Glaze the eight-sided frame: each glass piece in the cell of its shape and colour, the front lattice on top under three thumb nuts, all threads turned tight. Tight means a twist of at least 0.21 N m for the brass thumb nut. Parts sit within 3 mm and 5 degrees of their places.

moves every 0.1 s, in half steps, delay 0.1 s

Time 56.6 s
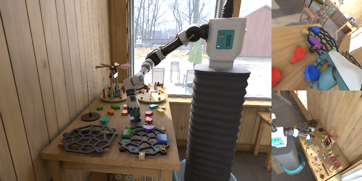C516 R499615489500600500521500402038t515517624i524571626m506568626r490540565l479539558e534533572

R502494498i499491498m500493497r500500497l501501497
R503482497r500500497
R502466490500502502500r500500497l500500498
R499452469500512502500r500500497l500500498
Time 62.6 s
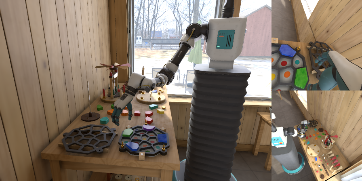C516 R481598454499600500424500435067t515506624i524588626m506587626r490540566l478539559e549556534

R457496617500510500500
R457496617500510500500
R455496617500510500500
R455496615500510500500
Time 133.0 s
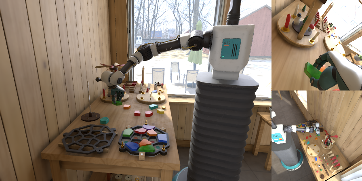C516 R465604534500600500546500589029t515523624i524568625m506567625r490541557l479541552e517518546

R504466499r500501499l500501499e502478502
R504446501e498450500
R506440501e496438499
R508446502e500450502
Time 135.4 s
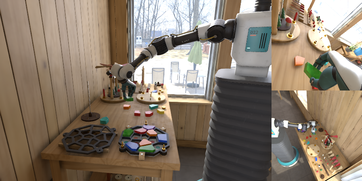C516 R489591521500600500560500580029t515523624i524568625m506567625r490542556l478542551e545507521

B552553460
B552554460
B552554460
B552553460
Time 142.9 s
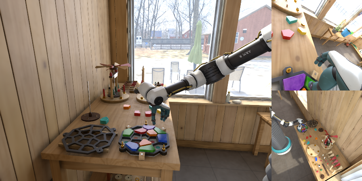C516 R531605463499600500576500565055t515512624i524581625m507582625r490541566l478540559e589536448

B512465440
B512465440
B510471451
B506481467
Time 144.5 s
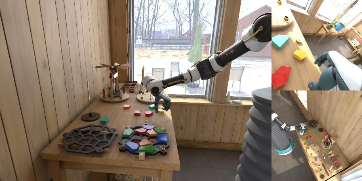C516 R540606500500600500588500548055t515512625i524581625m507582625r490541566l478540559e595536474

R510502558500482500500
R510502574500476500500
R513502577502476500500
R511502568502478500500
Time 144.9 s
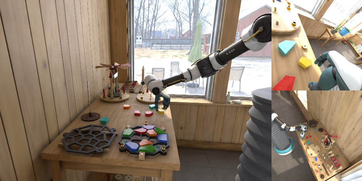C516 R542607512500600500580500559055t515512625i524581625m507582625r490541566l478540560e596533477

R509500551502484500500
R507498532500490500500
R505496515500494500500
R503496505
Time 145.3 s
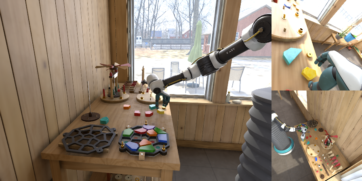C516 R543608520500600500576500565055t515512625i524581625m507582625r490541566l478540560e597532478

hold
hold
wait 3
R501494494
hold
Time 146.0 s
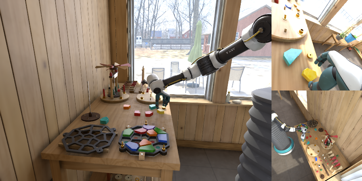C516 R543608520500600500575500566055t515512625i524581625m507582625r490541566l478540560e597531478

hold
hold
R500512498t500505500i500495500m500495500
R500528500
R502534498t500505500i500495500m500495500
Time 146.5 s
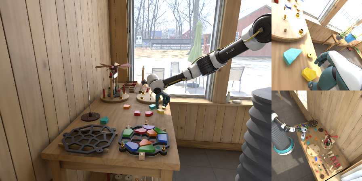C516 R543608520500600500575500566053t515513625i524580625m507581625r490541566l478540560e597532478

R501526496t500504500i500496500m500495500
R501512496t500504500i500496500m500495500
R503504497502500500500t500504500i500496500m500495500
Rt500504500i500496500m500495500
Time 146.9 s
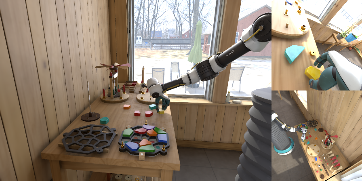C516 R543614520500600499575500566041t515519625i524574625m507574625r490541566l478540560e594538472

Rt500504500i500496500m500495500
Rt500505500i500496500m500495500
Rt499500500i500496500m499500500
Ri500496501m500501500
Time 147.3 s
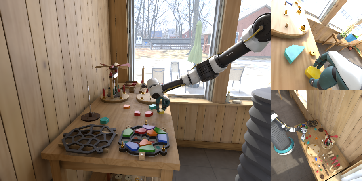C516 R543614521500600500575500566032t516522625i524568625m507569626r490541566l478540560e595538472

R501496496i500496500
Ri500495500
Rt501505499i500498499m500498499
Rt501511498i500497499m500496499r500500499l501500498
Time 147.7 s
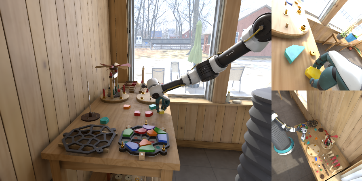C516 R543614521500600500575500566032t514521625i524565626m507570625r490541566l478540560e594538472

R502488498t501510498r500500497
R500474498l501500497
R497452493500494500500t501509499i499495499m499496499r500500497
R494432480500486500500t501510498m499495498r500500497l500500498
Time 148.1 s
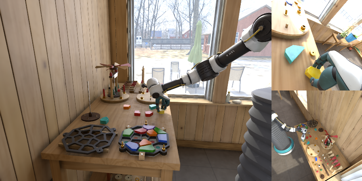C516 R543613521500600500575500566029t515523624i524566625m507570625r490541563l479540557e595537473

R491426467500476500500t501511498i499494498m500494498l500500498
R486440452500468500500t501513497i499493498m500494498r500500497l500501498
R482460443500462500500t501514497m500494498l501501498
R479478438498460498500i499493498m500493498r500501497l500501498
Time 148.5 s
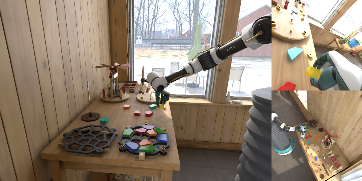C516 R540601514500600501563500578029t515524624i524565625m506569625r490541560l479540554e600520485

R479486440498458498500l500501498
R479492440500458500500r499501498l500500498
R478494442500458500500
R478496442500458500500t502515497r499501499l500501499
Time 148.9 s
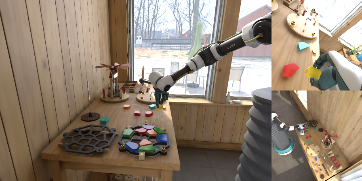C516 R536599505500600501543499590028t515524624i524565625m507569625r490541557l479541552e601519486

R478496442500458500500
R478496442500458500500
R478498442500458500500
R478498442500458500500
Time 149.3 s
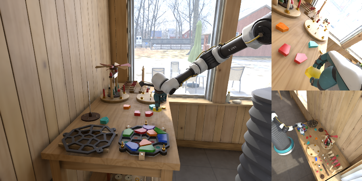C516 R532599494500600501517499599028t515524625i524565625m507569625r490542557l478542551e604524485

R478498442500458500500
R478496442500458500500
R478496442500458500500
R478498442500458502500
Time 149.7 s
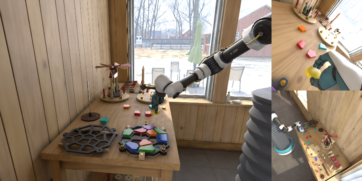C516 R528599482501600501486499599028t515524625i524565625m507569625r490542557l478542551e608534480

R478498442500458502500
R478498442500460500500
R478498442500460500500
R476498441500458500500
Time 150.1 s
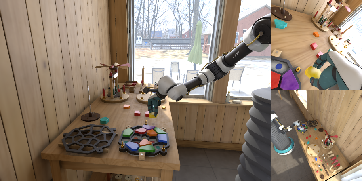C516 R524599473500600501463499593028t515524625i524565625m507569625r490542557l478542551e610539476

R476496441500458500500
R476496441500458500500
R479498440500458500500
R478498442500458500500
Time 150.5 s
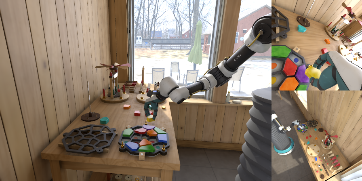C516 R519599461500600501436499577028t515524625i524565625m507569625r490542557l478542551e611547469

R478498442500458500500
R478496442500458502500
R478498442498458502500
R478498442498458500500
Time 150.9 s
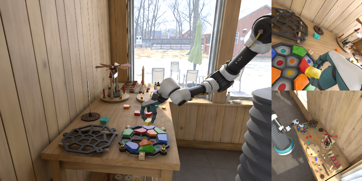C516 R516599452500600501420499559028t515524625i524565625m507569625r490542557l478542551e612551465

R480508444500462500500
R480520450500466500500
R486530462500474500500
R491532477500484500500
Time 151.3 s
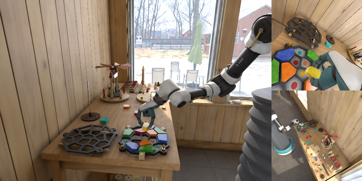C516 R512601441500600501407500537028t515524625i524565625m507569625r490542557l478542551e611555459

R498526489500492500500
hold
hold
R500496498
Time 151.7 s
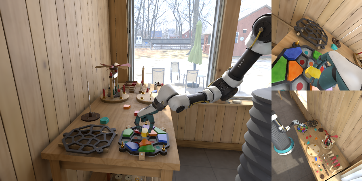C516 R510607439500600501405500530028t515524625i524565625m507569625r490542557l478542551e611558455

hold
hold
hold
R500498498
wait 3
R498508498500502500500
R498518498498502498500
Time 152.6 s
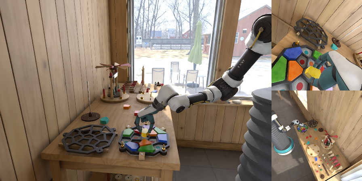C516 R510607439500600501405500530028t515524625i524565625m507569625r490542557l478542551e611558455

R498522498498502498500
R498516500
R500512498
R500512498
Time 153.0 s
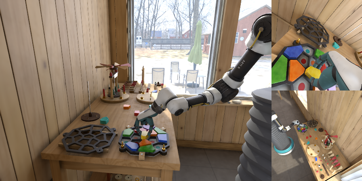C516 R510611439501600500405501531028t515524625i524565625m507569625r490542557l478542551e611559453

R500510498
R500508498
Rt500514496r500501499
hold
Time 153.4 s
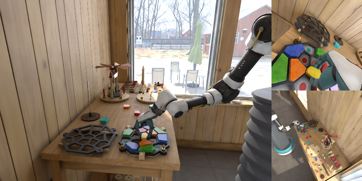C516 R510613439501600500405501531028t515524625i524565625m507569625r490542556l478542551e611560451

hold
Rt501507499i499497499m500496499
Rt501500500i500501500m500499500r500499500
Rt501498500i500502500m500502500
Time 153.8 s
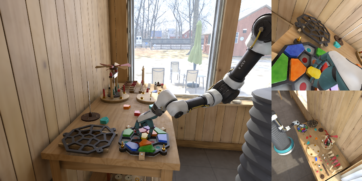C516 R510613439501600500405501531029t515523624i524565625m507569625r490543556l478542551e611560451

R500494500t500496500i500504500m500505500
R500484500t500491500i500512500m500511500r500499502l500499501
R497470503t500484500i500519500m500516500r500499504l501498505
R483456521500498500500t500488500l500499503
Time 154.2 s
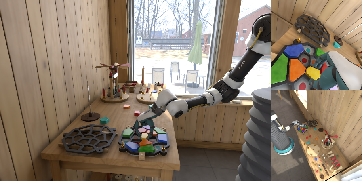C516 R510612439501600500405501531044t515516624i524574625m507577625r490541557l478541552e611560452

R466452542500496500500r500499506l501498505
R449458564500494500500t500499500m499502500l500499504
R439468580500492500500r500499505
R444476594r500500502
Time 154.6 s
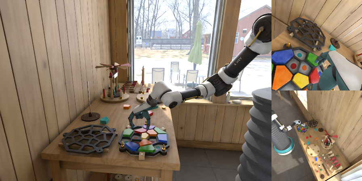C516 R503604448501600500404501528064t515507624i524586625m506586625r490540564l478539558e606554460

R458482603502500502500r500500502l501500501
R483488609502508502500l501500501
R503492612502512502500
R524496612500516500500
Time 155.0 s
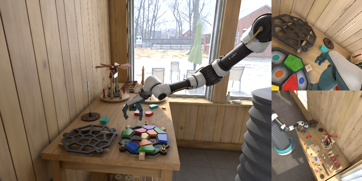C516 R496602467501600500404501529064t515507624i524586625m506587625r490540566l479539559e599543470

R534496610500518500500
R544500606500522500500
R548500605502522500500
R552502604502524500500
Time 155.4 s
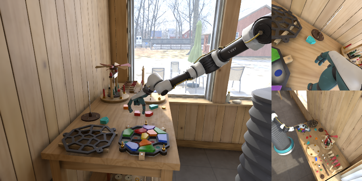C516 R504603491500600500410501543064t515507624i524586625m506587625r490540566l479539559e602525484

R555500601500522500500
R555502601500524500500
R557502601500524500500
R555502601500524500500
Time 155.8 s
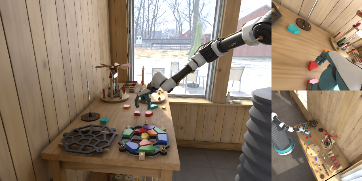C516 R512604508500600500416500554064t515507624i524586625m506587625r490540566l479539559e603514489

R557500601500524500500
R558498599502524500500
R558498597502522500500
R551500590502520500500
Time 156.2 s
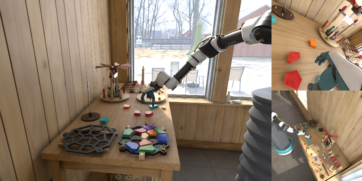C516 R523605530500600500426500568064t515507624i524586625m506587625r490540566l479539559e603508491

R546502578500518500500
R533506553500514500500
R522510530
R512508509502504498500
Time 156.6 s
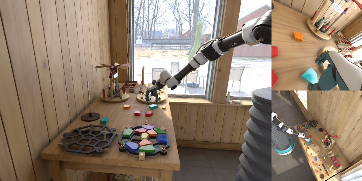C516 R530607542500600499433500574064t515507624i524586625m506587625r490540566l479539559e605512490

hold
hold
hold
hold
hold
